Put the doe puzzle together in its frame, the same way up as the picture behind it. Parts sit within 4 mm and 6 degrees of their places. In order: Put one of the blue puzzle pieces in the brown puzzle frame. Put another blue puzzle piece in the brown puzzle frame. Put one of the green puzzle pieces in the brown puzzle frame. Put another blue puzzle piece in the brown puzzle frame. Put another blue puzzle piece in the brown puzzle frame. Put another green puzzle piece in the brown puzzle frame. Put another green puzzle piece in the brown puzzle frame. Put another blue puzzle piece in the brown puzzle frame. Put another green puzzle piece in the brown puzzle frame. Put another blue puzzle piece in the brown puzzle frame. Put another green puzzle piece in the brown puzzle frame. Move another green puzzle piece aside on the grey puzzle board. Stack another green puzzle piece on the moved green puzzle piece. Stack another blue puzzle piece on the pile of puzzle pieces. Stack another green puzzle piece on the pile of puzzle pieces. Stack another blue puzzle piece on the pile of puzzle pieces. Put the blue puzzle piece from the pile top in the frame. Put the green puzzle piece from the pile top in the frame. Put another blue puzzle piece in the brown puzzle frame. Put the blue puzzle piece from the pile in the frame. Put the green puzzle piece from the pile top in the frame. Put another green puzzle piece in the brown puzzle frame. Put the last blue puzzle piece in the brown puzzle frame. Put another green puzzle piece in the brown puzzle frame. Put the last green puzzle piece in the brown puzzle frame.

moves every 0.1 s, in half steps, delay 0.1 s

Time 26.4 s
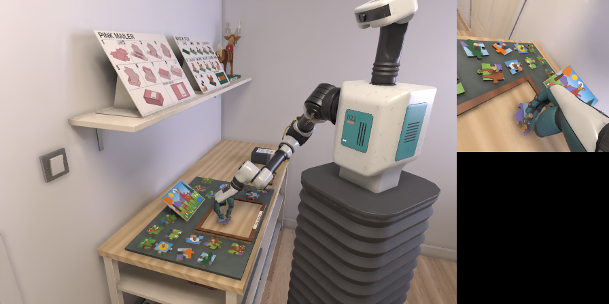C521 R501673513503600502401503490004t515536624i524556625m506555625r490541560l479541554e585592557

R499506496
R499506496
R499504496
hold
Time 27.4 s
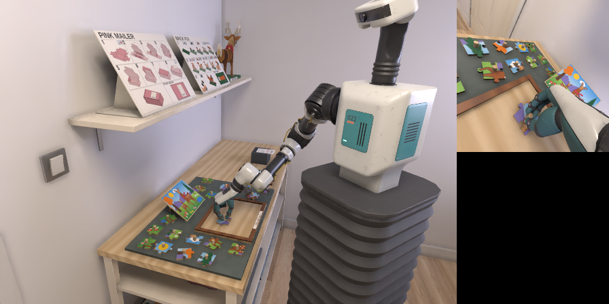C521 R501675513503600502401503490004t515536624i524556625m506555625r490541560l479541554e586595555

Rt500496500i500504500m500504500
Rt500492500i500508500m500510499r500500502l500499501
Rt500494500r500499503l500498503
Rr500498503
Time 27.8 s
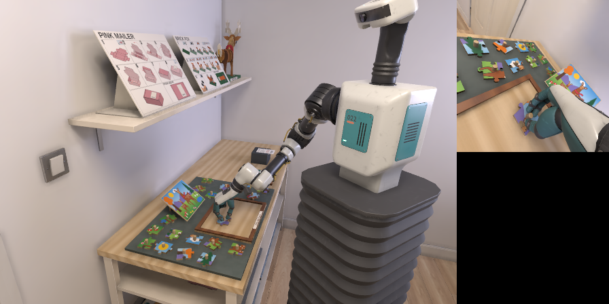C521 R501675513503600502401503490010t515533624i524559625m506558625r490541560l479541554e587595555

Rm500501500r500499503l501499503
R499484496
R496462495r500500502l500500502
R475454479500496500500
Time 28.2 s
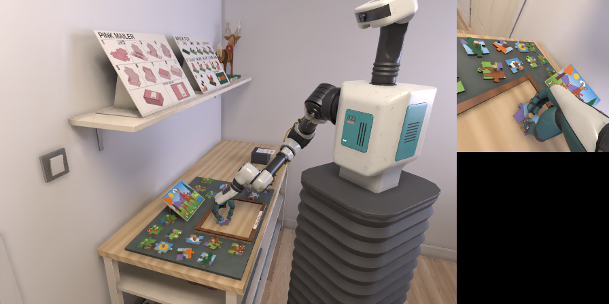C521 R501674513503600502401503490021t515528624i524565625m506565625r490540564l479538558e586594556

R442468458500488500500r500500502
R412484437500480500500t500501500l500501501
R402494428501476502500
R404496425499474503500
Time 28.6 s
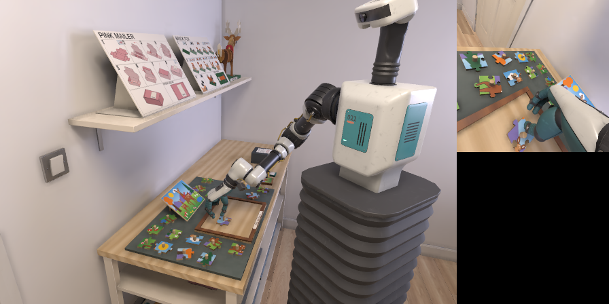C521 R494668508503600502401503485021t515528624i524565625m506564625r491539566l479539559e579598553

R404496427499472503500
R403496429498472501500
R403498429499474503500
R405498429499474503500
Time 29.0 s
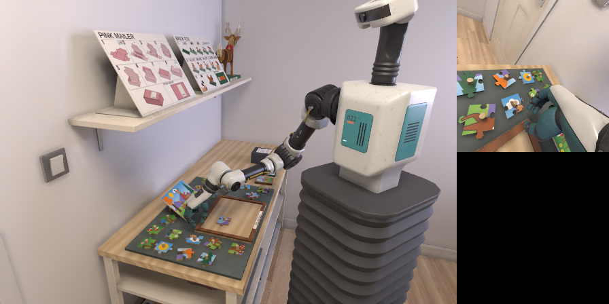C521 R472668492502600501406502465021t515529624i524565625m506564625r490540566l479539560e567613533

R405498429499472503500
R408496432499474503500
R415496438498478501500
R437504451500486500500
